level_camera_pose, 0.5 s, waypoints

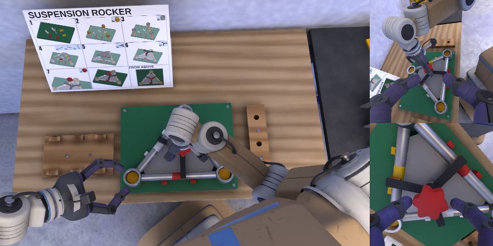R -9 1027 226, 0 100 0, -73 0 -68, 55, tips 0 -36 146, 0 36 146. L -139 776 99, 69 63 36, 25 26 -93, 32, tips 0 25 146, 0 -24 147. Base. Camera 1159, 0 96 28, 100 0 0
R498757306500600500427500432055t500500500i500500500 L465694275569563536525526407032t500500500i500500500 B500500500

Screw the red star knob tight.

R498757306500600500527500404046t500505500i500495500 Li500499500
